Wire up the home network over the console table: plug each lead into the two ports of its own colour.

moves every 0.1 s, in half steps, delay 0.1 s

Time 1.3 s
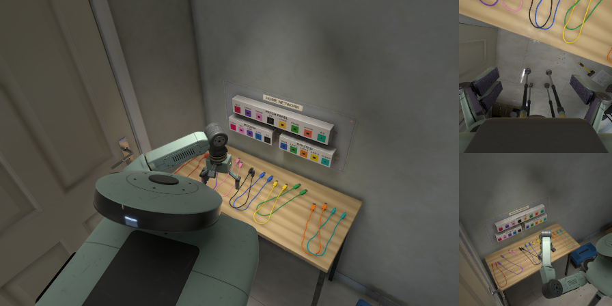C541 R475717458500600500595500469120e396676419

hold
B501502498
B505508491
B510516483
B515523475
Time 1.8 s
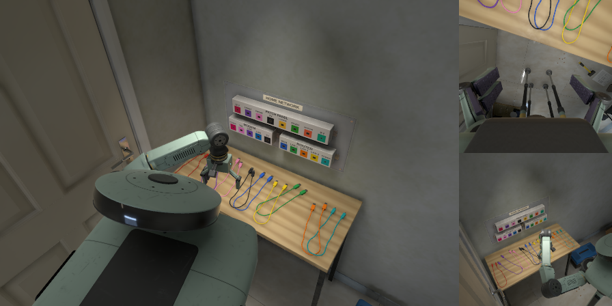C541 R476717459500600500594500467120e396676420

B518529468
B522534462
B524536460
B525538458
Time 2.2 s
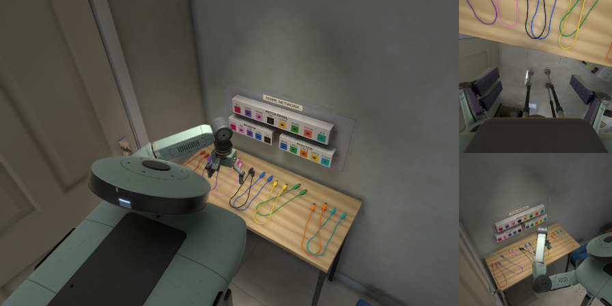C541 R481717469500600500590500456120e398676441

B525538458
B524536459
B521532464
B517526470
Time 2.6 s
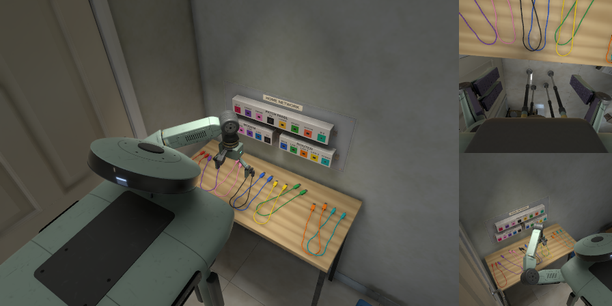C541 R488717478500600500584500446120e402676460

B513521476
B508513485
B503506494
hold
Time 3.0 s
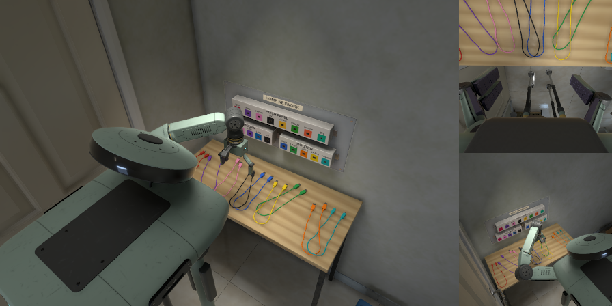C541 R491717482500600500581500442120e404676468

hold
hold
hold
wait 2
R502502496496498498500
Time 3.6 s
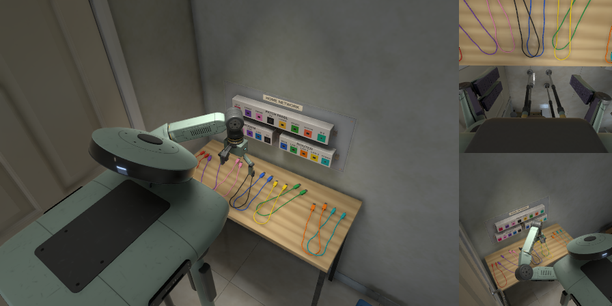C541 R491717481500600500581500442120e404676468

R502504490495494497500
R501504486490490495500e489502494
R501504480486486494500e486502491
R501506475484484491500e485504489
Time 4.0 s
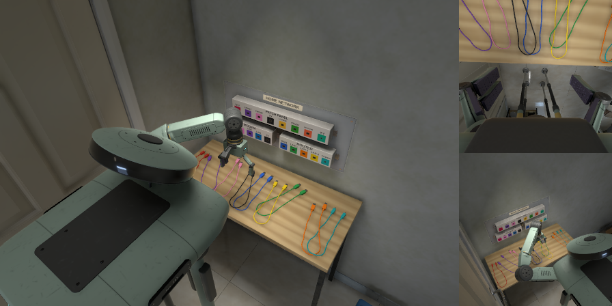C541 R491718478504600493585493448120e402677467

R505506469479480489500e481506488
R506502465477476489500e481508488
R509498462471472489500e478508485
R511494458467468487500e474512483
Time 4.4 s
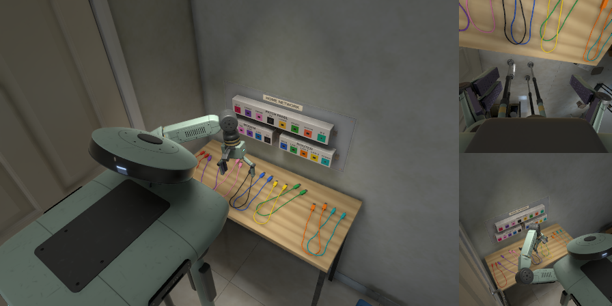C541 R493719472513597480591481463120e399678465

R512488457463464485500e471514480
R514482455457462485500e469514477
R518474457453458486500e466516474
R521464460447454486500e466516471
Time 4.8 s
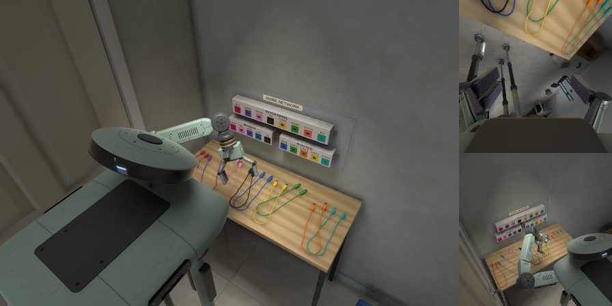C541 R496715461534583457593464503120e391681459

R522454464444452486500e463518468
R521444473438448488500e462520464
R521434484433446488500e464518460
R517424498427446488500e463522458
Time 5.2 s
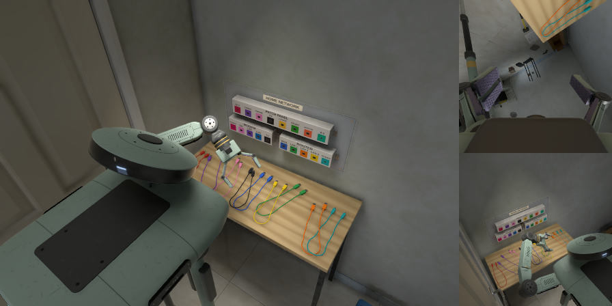C541 R501703455561556443579469553120e384684451

R514414512419446487500e463524455
R508410527413448487500e463526453
R499412538412454482500e466530453
R492418539415464477500e470534460
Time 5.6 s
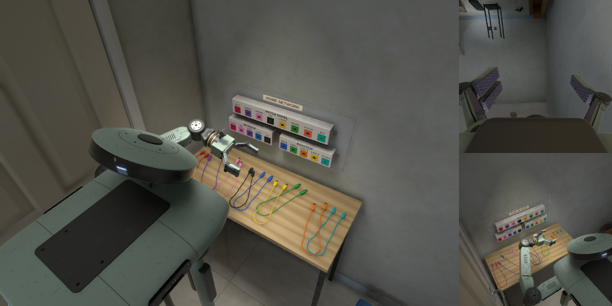C541 R503684460586513450549509587120e376689441

R490432531427480469500e477542478
R492444518440492460500e486552496
R497458505453500451500e494560514
R500468503462498448500e500570524
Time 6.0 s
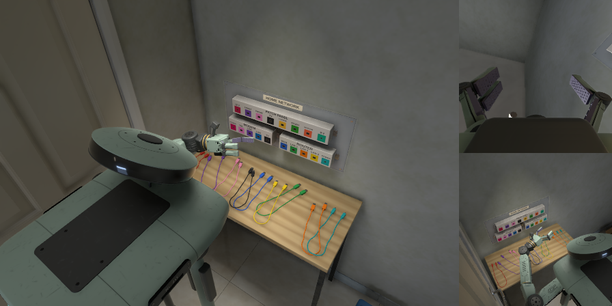C541 R501671465586468461549536579120e373698439

R503470516463490453500e504570526
R505472547458476468500e501562510
R500476578454464490500e489554485
R489482593453462510500e479538462
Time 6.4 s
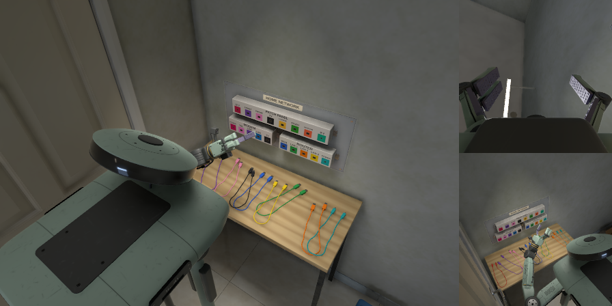C541 R502666472579441484549545575120e373708442

R475490589454464520500e476520446
R466502582455466522500e477524445
R456508574453466523500e479524444
R454516560449472521500
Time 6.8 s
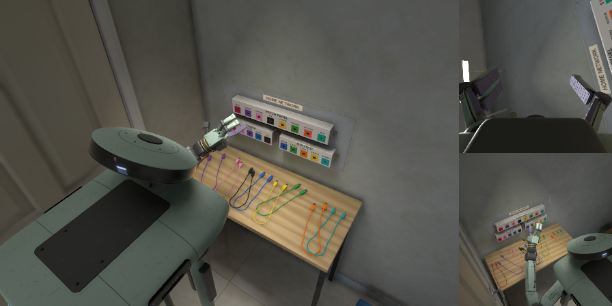C541 R495665492586457529518577561120e368716430

R471524537441484518500e492504467
R527534500424506514500e503492516
R595538453412532512500
R632536417413544511500
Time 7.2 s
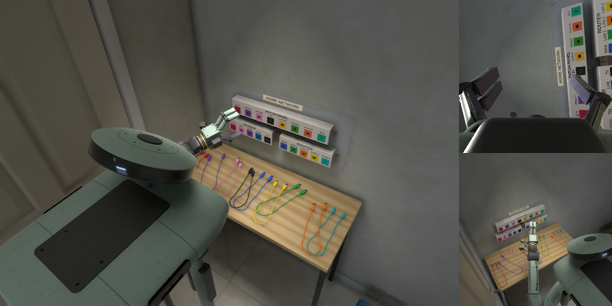C541 R501672492591488539508599511120e369712433

R640538390414544518500
R618550383425532533500e563412594
R582568400438516548500e561410571
R525576456452492554500e543426536
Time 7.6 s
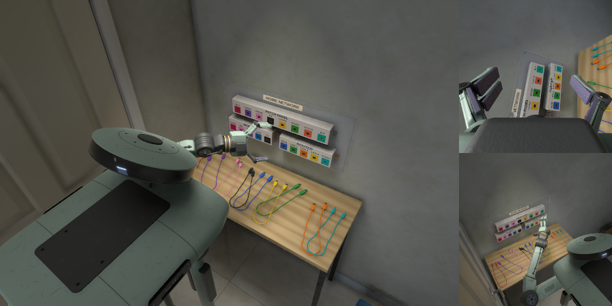C541 R526683469596526514483588456120e381693452

R468570521459470550500e519456507
R424560571460452539500e495488486
R396554594457442530500e479508473
R377550597458436525500e469520466
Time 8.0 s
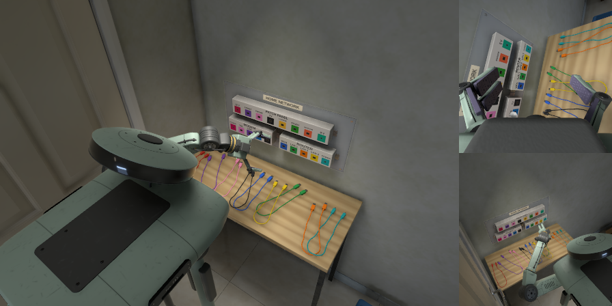C541 R513697480576559527479561424120e381689450

R364548588458434519500e470526460
R357546574459434518500e470528460
R358544557461438516500e474524462
R362542544462440515500e475524463
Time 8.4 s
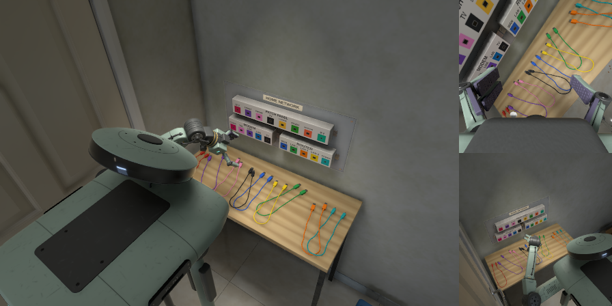C541 R483707496552577536514533407120e374695442

R367540528467442514500e478522463
R377536516468446512500e482520468
R385534507471450513500e483516467
R392530500474454510500e485520468
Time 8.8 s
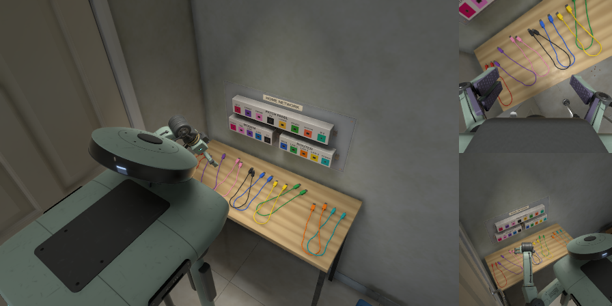C541 R456715499532589532549513414120e370701434

R405526493477458510500e487518474
R416522490478464509500e490514477
R427520488480468507500e493510480
R438516488484472506500e493508480
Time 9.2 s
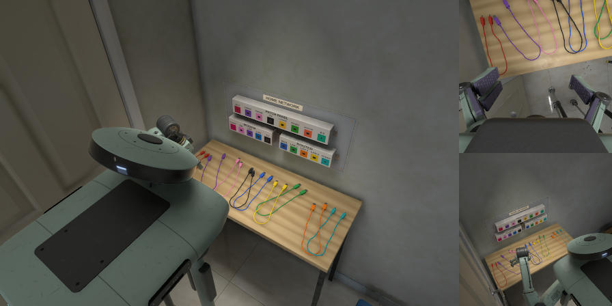C541 R438719497519595523571503430120e368705429

R448514487487478506500e494510484
R458510489488482505500e495504486
R471508491493486504500e498504491
R482504495496492504500
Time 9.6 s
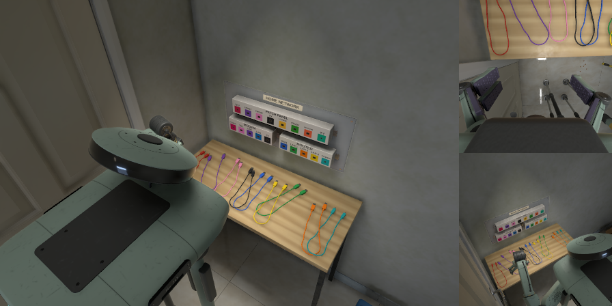C541 R429722494513598518580500440120e367706426

R492502497499496501500
hold
hold
hold
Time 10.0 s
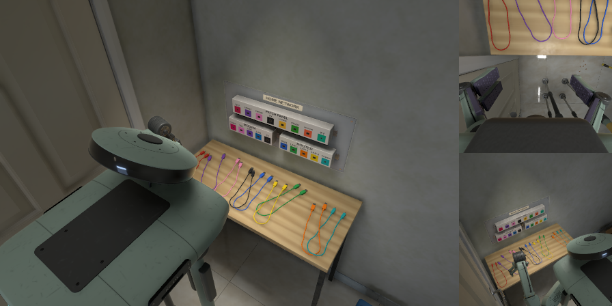C541 R428722494512598517581500442120e367707425

R514504504499500501473e503480503
R531508507499502501460e504454499
R558516510500502500460e511436506
R583524514500500500460e518446532
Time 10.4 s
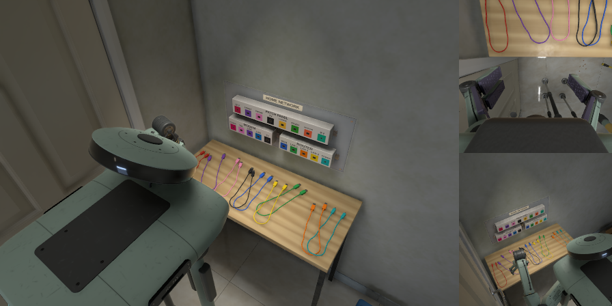C541 R434724495512598516581500441106e368698426

R604530520500500500460e530462567
R618532523500502500460e540476590
R626534524501502499460e551480599
R625536522501502499460e561480598
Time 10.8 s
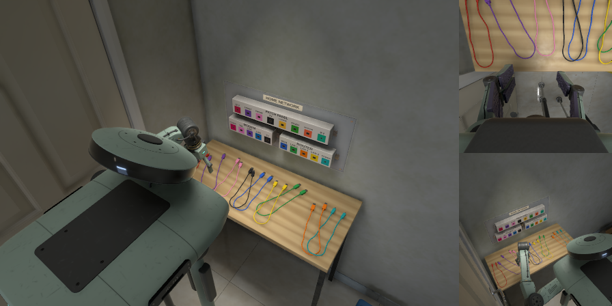C541 R459731500511598516581500441070e377691444

R625536522501502499460
R626534524500502500466
R626534524
R626534524e596492586
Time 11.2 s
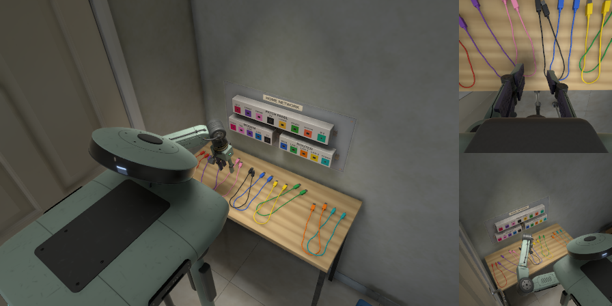C541 R485739505510598515580501440033e394688465

R629536524500502497500e603496579
R628536525
R619532528
R610528533501502499500
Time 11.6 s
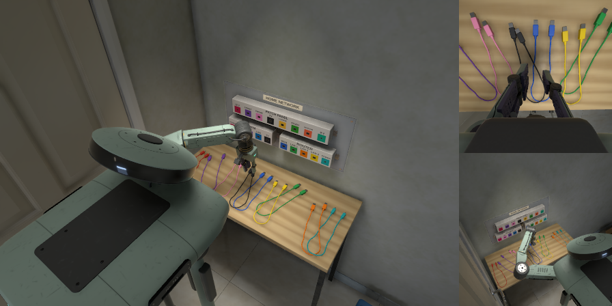C541 R512746510511598515579500439027e417689481

R590520537e587512537
R567514539e567506523
R542506532
R523502522
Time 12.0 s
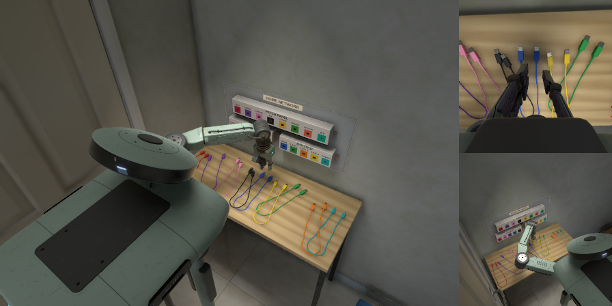C541 R527749518511598515579500439027e432690487

R509500513
R501500504500500500500
hold
hold
R500514500
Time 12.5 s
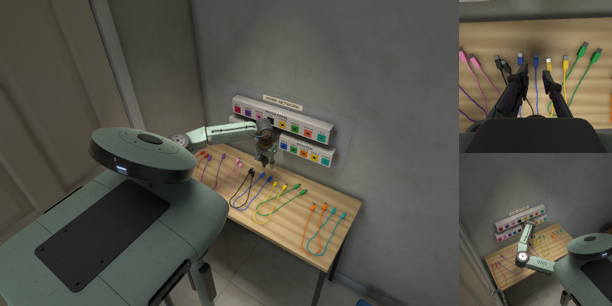C541 R528749519511598515579500439027e434691488

R501532501
R501552501501502499500
R503566500e497530505
R501572501e500530506
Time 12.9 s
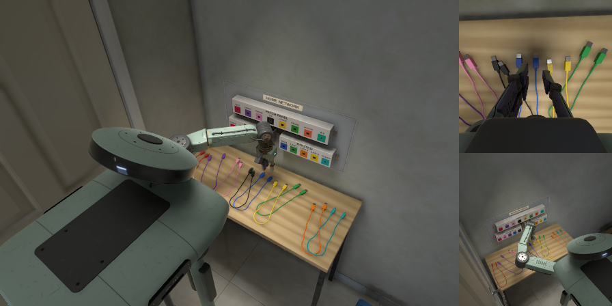C541 R528757520512598515578500438027e433696489

R503566500500500497500e496530504
R501554499
R500540500
R500526500
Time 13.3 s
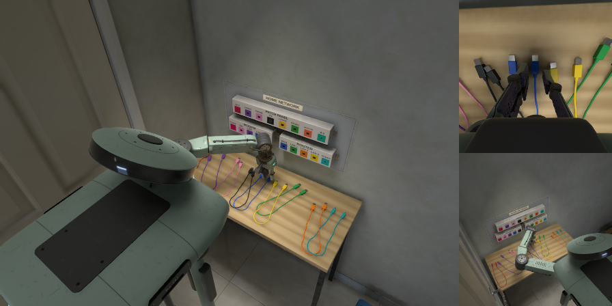C541 R529771520513598516578499438027e433702490

R500516500
R500508500
hold
hold
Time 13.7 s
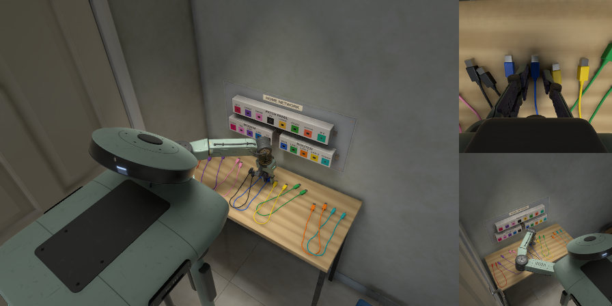C541 R529774520513598516578499438027e433703490

R500500500500500500473
hold
hold
hold
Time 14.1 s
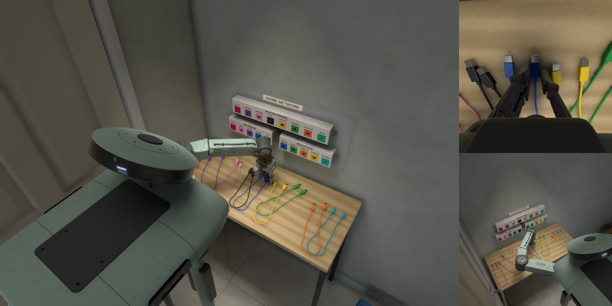C541 R529774520513598516578499438016e433703490

hold
hold
hold
hold
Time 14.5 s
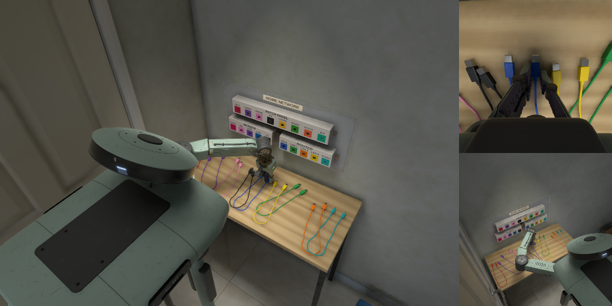C541 R529774520513598516578499438015e433703490

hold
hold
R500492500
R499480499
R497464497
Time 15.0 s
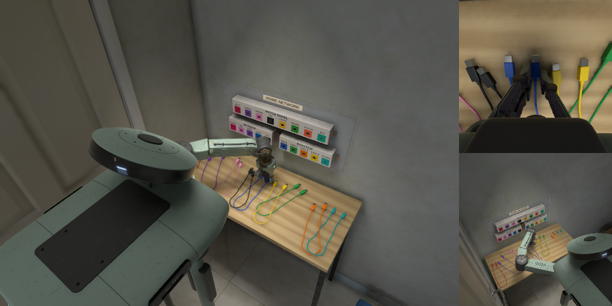C541 R529773520513598516578499438015e433703490

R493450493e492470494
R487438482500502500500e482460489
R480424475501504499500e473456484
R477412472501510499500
